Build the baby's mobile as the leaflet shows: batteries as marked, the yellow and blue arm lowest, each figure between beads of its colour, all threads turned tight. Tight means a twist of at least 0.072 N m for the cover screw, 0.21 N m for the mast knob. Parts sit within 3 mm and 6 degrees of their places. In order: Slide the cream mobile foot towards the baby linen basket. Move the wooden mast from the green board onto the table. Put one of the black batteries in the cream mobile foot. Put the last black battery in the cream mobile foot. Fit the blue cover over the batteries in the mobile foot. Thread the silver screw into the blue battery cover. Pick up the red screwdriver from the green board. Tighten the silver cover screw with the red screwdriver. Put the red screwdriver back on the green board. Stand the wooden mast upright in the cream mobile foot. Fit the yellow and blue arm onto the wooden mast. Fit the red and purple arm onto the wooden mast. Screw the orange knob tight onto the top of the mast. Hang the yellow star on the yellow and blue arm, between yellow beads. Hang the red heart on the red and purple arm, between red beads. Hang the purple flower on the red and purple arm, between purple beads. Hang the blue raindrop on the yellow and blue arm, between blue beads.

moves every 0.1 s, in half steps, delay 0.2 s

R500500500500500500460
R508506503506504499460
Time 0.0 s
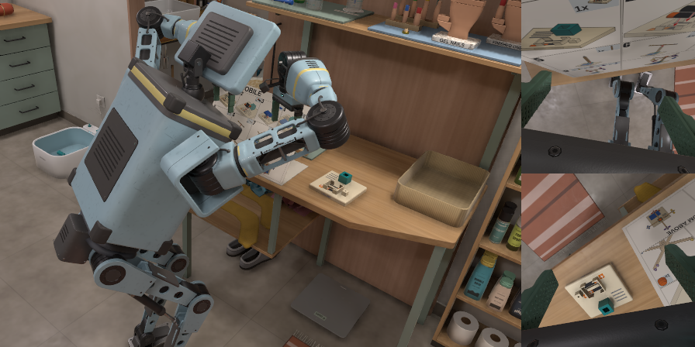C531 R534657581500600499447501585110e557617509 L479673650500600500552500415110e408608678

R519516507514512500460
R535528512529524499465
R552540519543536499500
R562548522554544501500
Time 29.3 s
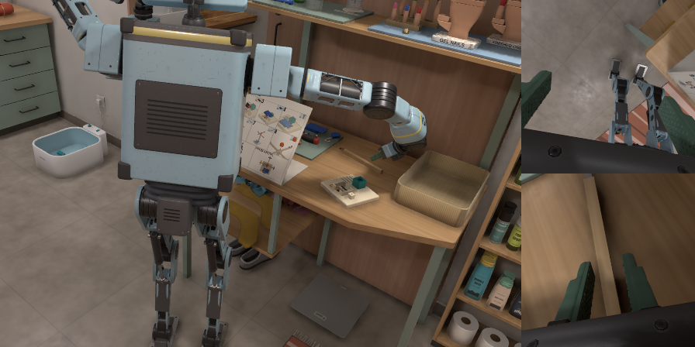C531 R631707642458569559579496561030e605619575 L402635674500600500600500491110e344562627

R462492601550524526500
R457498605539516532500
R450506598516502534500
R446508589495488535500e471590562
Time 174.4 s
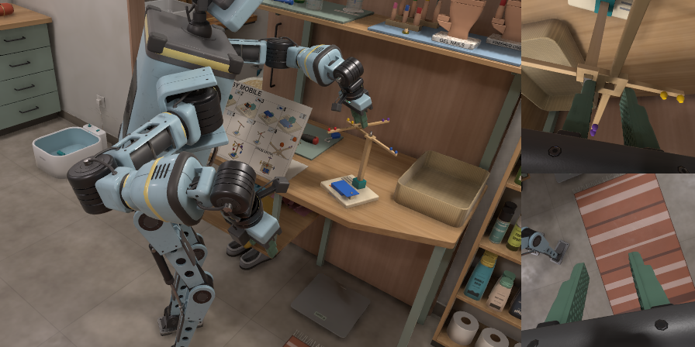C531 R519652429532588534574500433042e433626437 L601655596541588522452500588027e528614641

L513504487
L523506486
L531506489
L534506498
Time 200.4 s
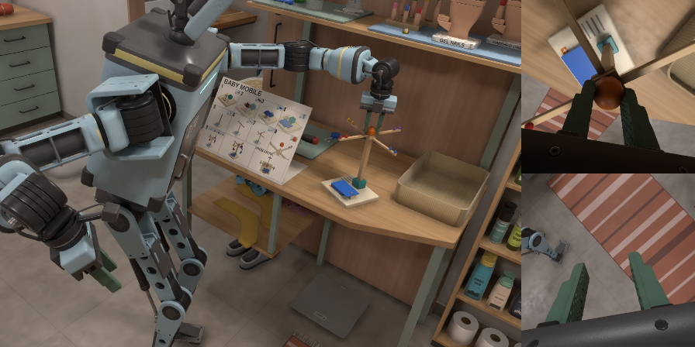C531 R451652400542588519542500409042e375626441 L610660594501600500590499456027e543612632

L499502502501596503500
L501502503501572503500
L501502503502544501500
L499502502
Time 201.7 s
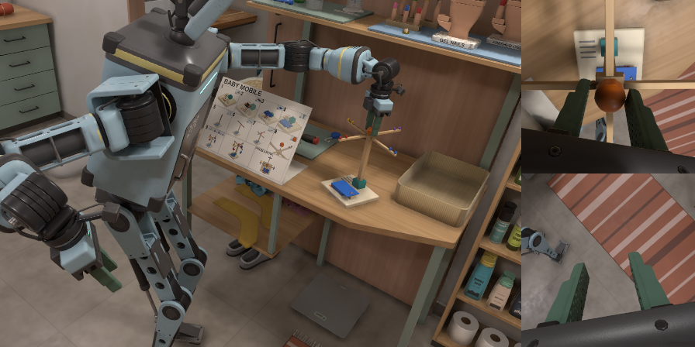C531 R451652400542588519542500409042e375626441 L610660594500600500523500403037e543612631

L500498500500446500500
L500498500500416500500
L501500498500398500500
L501502498500390500500
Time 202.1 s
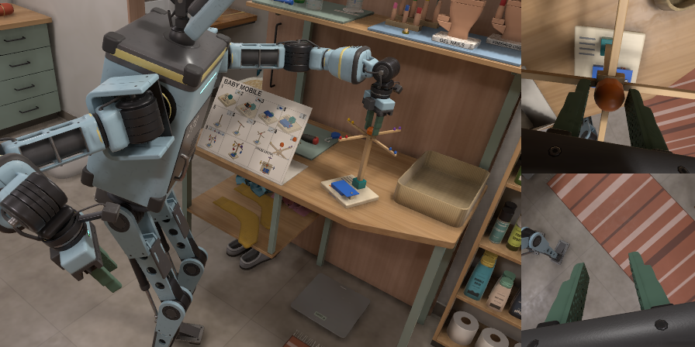C531 R451652400542588519542500409042e375626441 L610660594500600500550500414037e543612631

L500500500501386498500
L500500500501386498500
L500500500500386500500
L500500500500386500500
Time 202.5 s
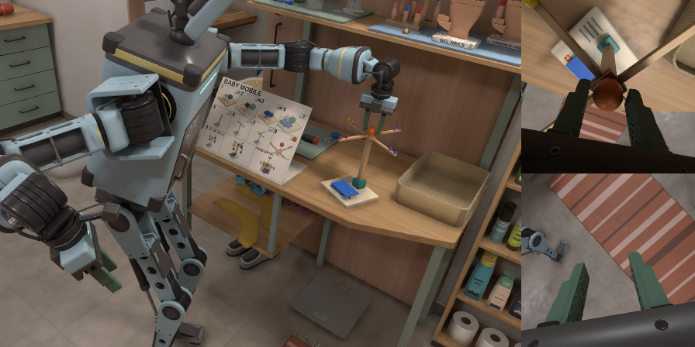C531 R451652400542588519542500409042e375626441 L610660594501600500598500478037e543613631

L500500500500386500500
L500502500500386500500
L500502500500384500500
L500500500502386501500
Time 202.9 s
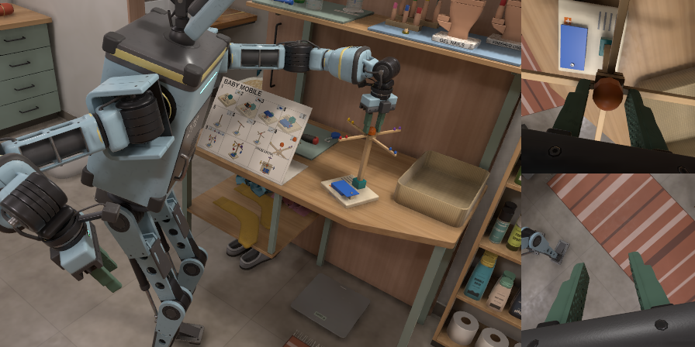C531 R451652400542588519542500409042e375626441 L610660594500600500581500559037e543613631

L500500500502388501500
L500500500500386500500
L500500500500386500500
L501500503500386500500e500494500
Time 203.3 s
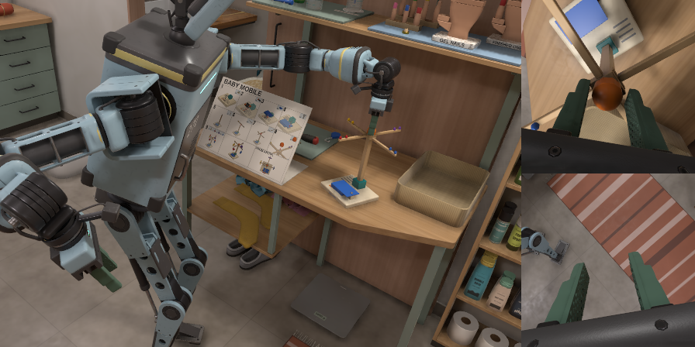C531 R451652400542588519542500409042e375626441 L610660594500600500520500598037e543613630

L500502500503386499500
L500500500503386499500
L500502500500388500500
L500500500500386500500
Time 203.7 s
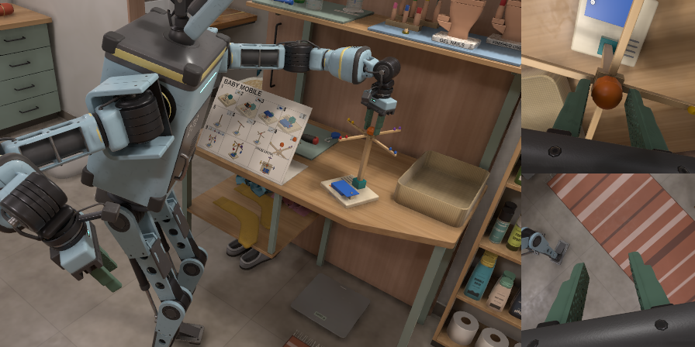C531 R451652400543588519542500409042e375626441 L610660594500600500439500579037e543612630

L499500502500386500500
L500500500500390500500
L500500500500404500500
L498500499500430500500
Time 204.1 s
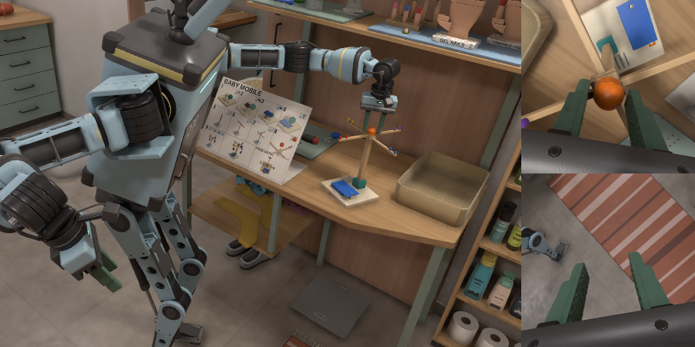C531 R451652400542588519542500409042e375626441 L610660594500600500400500497037e543613631

L500500500500458500500
L500500500500482500500
L500500500500496500463
hold
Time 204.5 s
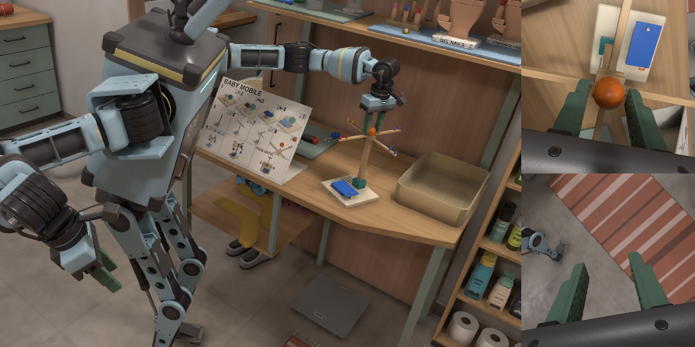C531 R451652400542588519542500409042e375626441 L610660594500600499412500453037e543614631

hold
hold
hold
hold
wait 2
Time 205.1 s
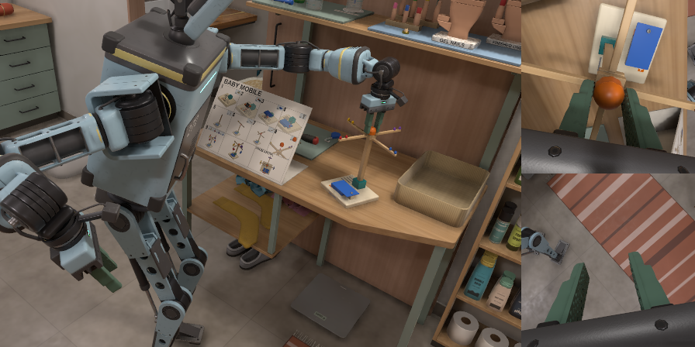C531 R451652400542588519542500409042e375626441 L610660594500600499412500453029e543614631

L500500500500510500500
L500500500500528500500
L500502500500556500500
L500502500500586500500
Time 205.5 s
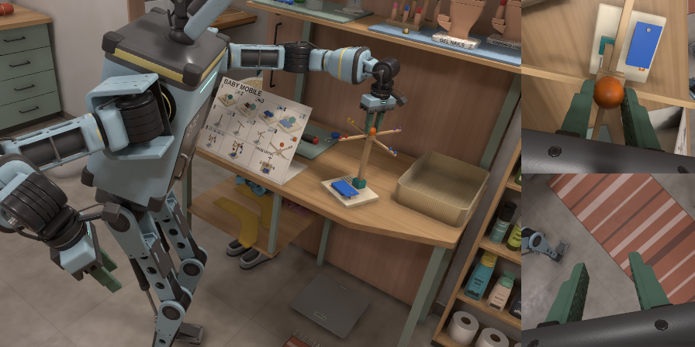C531 R451652400542588519542500409042e375626441 L610660594500600499408500461028e543613631

L500502500500604500500
L500502500500610500500
L500502500500612500500
L500502500500614500500
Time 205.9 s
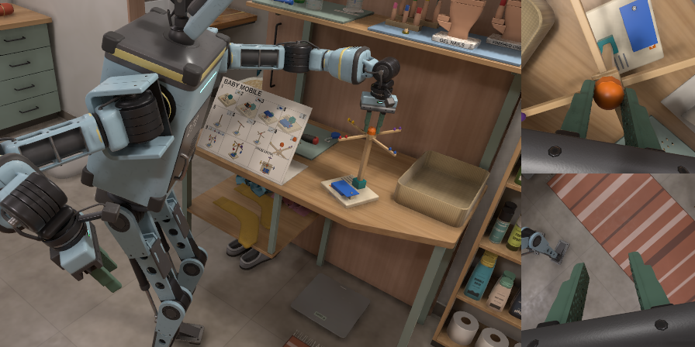C531 R451652400542588519542500409042e375626441 L610660594500600500405500531028e543613631

L500502500501614503500
L500502500501614503500
L498502499500614500500
L500502500500614500500
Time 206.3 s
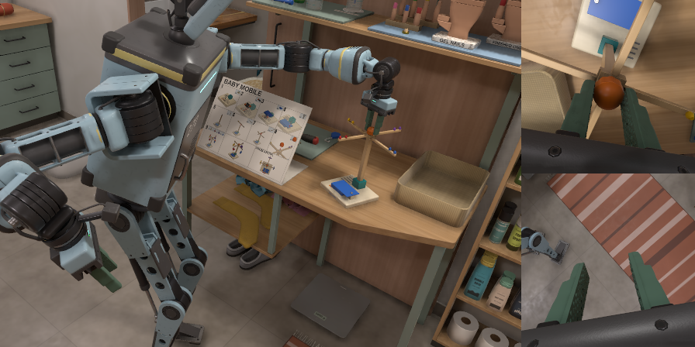C531 R451652400542588519542500409042e375626441 L610660594500600500451500587028e543613631

L500502500500614500500
L500502500500614500500
L499502502500614500500
L499502502500614500500
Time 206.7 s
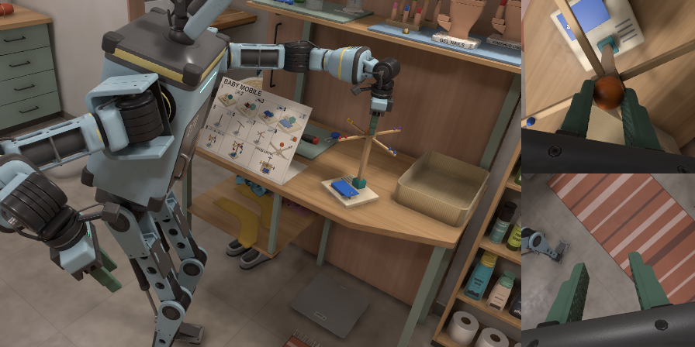C531 R451652400542588519542500409042e375626441 L610660594500600500543500590028e543613631

L499502502502614501500
L500502500502614501500
L500502500500614500500
L499502502499612502500
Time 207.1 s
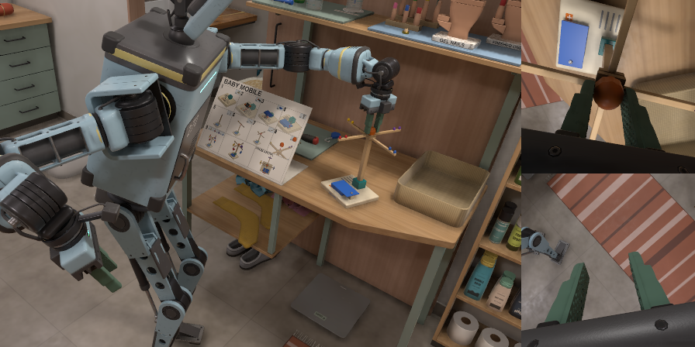C531 R451652400542588519542500409042e375626441 L610660594501600500593499538028e543612631

L499502502499614502500
L500502500499614502500
L500502500500612500500
L499502502500612500500
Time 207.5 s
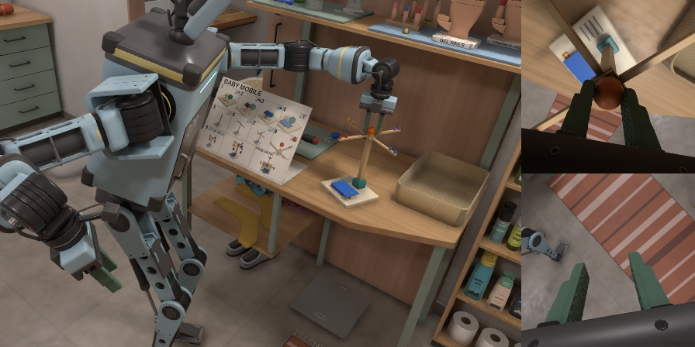C531 R451652400542588519542500409042e375626441 L610660594501600500585499447028e543612631

L499502502502596501500
L500502500501572503500
L500502500501542503500
L499502502502518501500
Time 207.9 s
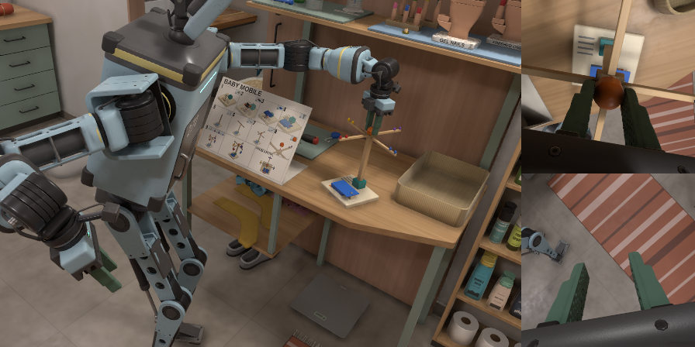C531 R451652400542588519542500409042e375626441 L610660594501600500536499407028e543612632

hold
hold
L501502503500500500510
L501502503500500500509
